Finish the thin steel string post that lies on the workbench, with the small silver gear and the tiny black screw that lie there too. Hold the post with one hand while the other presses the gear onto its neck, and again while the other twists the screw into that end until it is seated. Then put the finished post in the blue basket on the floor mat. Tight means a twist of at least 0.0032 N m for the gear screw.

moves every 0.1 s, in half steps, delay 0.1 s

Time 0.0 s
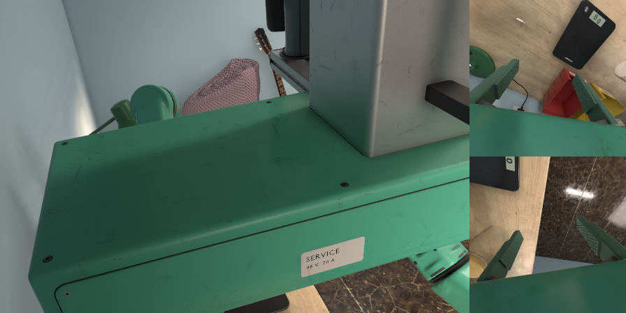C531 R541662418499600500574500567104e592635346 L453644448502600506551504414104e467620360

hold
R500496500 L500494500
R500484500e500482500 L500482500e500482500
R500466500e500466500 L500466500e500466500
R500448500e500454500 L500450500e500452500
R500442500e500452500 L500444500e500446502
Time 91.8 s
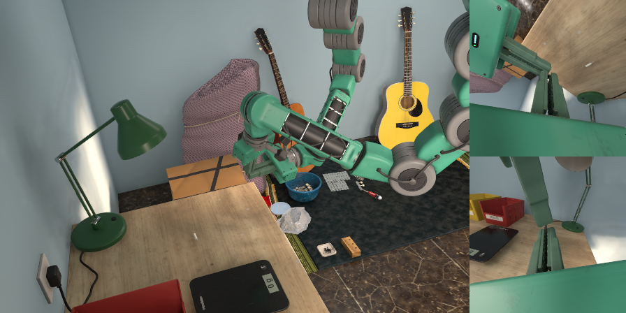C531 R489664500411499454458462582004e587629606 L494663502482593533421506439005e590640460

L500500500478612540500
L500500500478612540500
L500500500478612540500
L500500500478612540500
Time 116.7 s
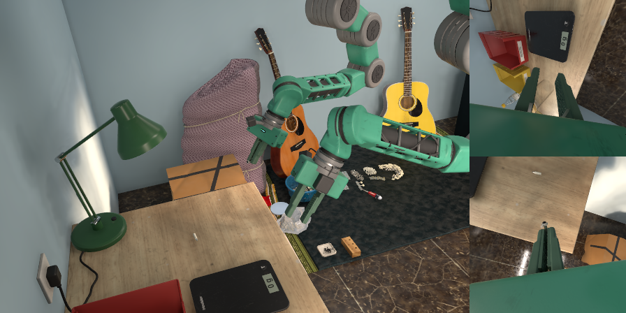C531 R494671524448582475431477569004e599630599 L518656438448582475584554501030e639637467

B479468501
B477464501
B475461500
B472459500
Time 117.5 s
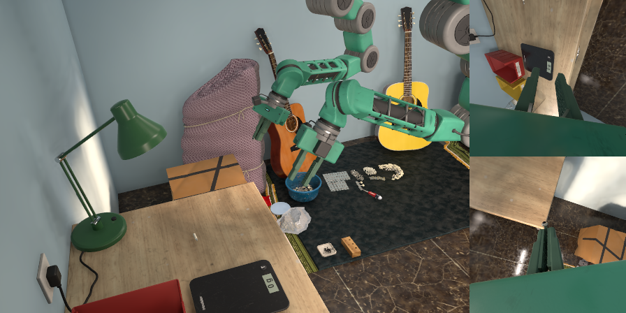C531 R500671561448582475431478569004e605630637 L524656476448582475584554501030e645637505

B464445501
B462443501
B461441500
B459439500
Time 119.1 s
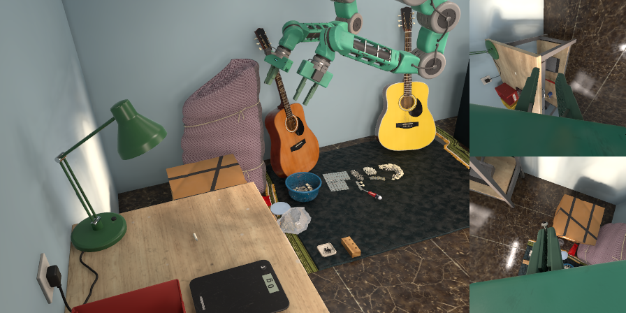C531 R516671684449582475431477569004e621630760 L541656598448582475584554501030e662637628

B461441501
B462442501
B463444501
B464446500
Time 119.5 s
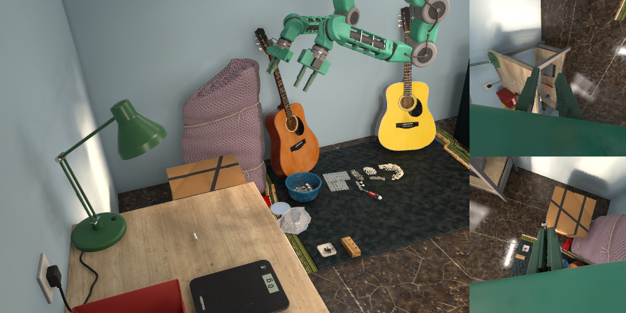C531 R520671714449582475431477568004e625630790 L545656628448582475584554502030e666637658

B465448500
B467451500
B469454500
B472457500
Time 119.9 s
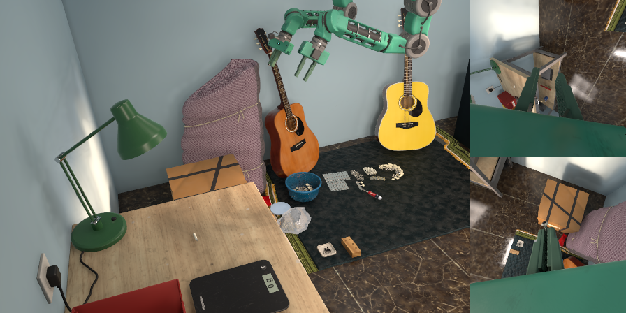C531 R524671739449582475431477568004e628630816 L549656654448582475584554502030e669637684

B474460501
B475463501
B478467500
B480470500
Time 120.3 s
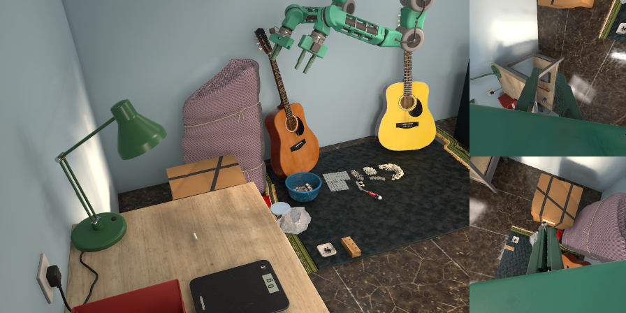C531 R526671760449582475431477568004e631630836 L551656674448582475584554502030e672637704

B483473500
B485477500
B487481500
B490485500
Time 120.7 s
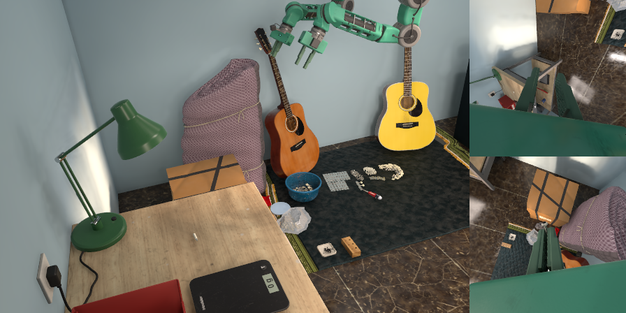C531 R528671773449582475431477568004e633630849 L553656688448582475584554502030e674637718

B493489500
B495493500
hold
hold
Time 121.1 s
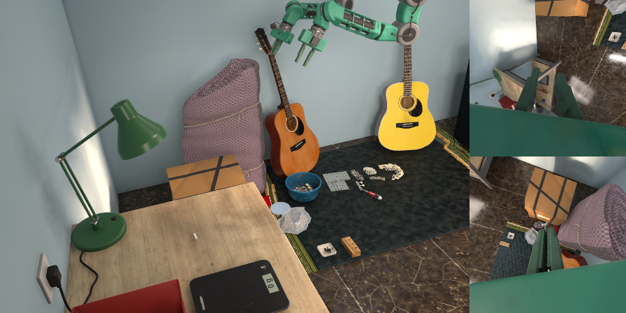C531 R529671779449582475431477568004e633630855 L554656694448582475584554502030e674637724

hold
hold
hold
hold
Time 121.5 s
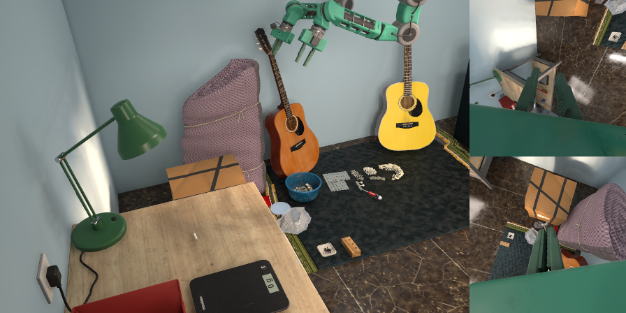C531 R529671779449582475431477568004e633630856 L554656694448582475584554502030e675637724

R500502500 L500502500
R500508500e500508500 L500508500e500508500
R500516500e500518500 L500516500e500518500
R500524500e500526500 L500524500e500526500
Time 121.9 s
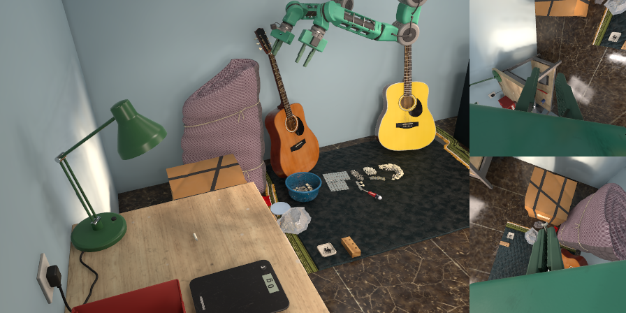C531 R529672779449582475431478568004e634631856 L554657694448582475584554502030e675637724

R500530500e500532500 L500528500e500532500
R500536500e500538500 L500536500e500538500
R500542500e500542500 L500544500e500542500
R500548500e500544500 L500550500e502544500
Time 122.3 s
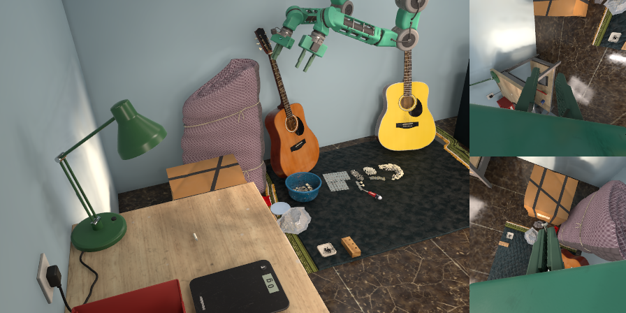C531 R529678779449582475431478568004e634637856 L554664694448582475584554502030e675643724

R500556500e500544500 L500556500e504546500
R500558500e502546500 L500556500e504546500
R500550500e500546500 L500550500e502546500
R500546500e500546500 L500544500e500546500
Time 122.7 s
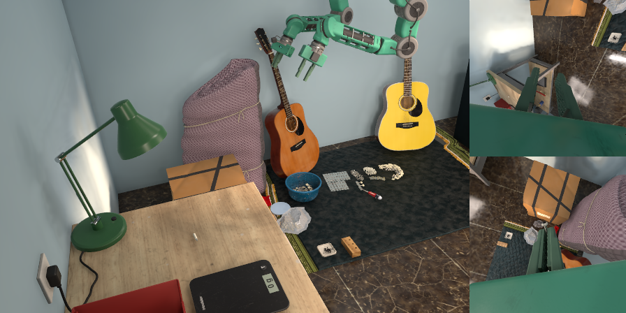C531 R529689779449582475431478568004e634645856 L554674694448582475584554502030e675652724

R500544500e500546500 L500546500e500546500
R500546500e500546500 L500546500e500546500
R500544500e500546500 L500546500e500546500
R500548500e500546500 L500546500e500546500
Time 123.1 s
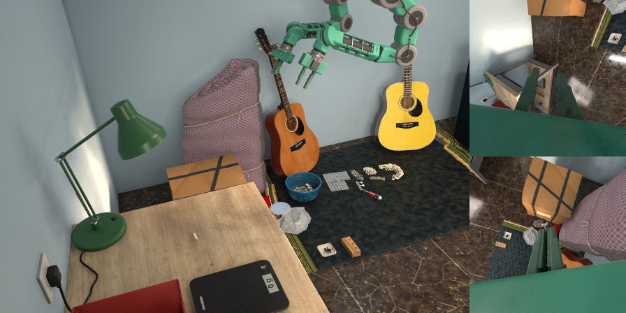C531 R529698779449582475431478568004e634654856 L554683694448582475584554502030e675661724

R500544500e500546500 L500544500e500546500
R500542500e500546500 L500542500e498546500
R500544500e500546500 L500546500e500546500
R500546500e500546500 L500544500e500546500
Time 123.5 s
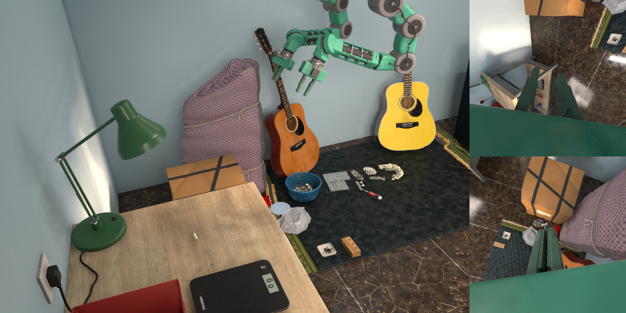C531 R529708779449582475431477568004e634666856 L554693694448582475584554502030e675673724

R500550500e500546500 L500548500e500546500
R500546500e500546500 L500546500e500546500
R500544500e500546500 L500546500e500546500
R500544500e500546500 L500544500e500546500
